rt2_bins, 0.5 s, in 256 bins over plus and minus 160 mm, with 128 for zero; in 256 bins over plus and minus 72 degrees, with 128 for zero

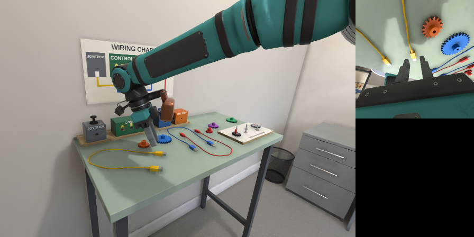R 652 268 53, -19 -32 -93, 86 -50 0, 27. Camera 129 471 328, 83 -46 -32, -46 -88 7

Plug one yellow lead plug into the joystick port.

0 123 123 106 128 128 127 202
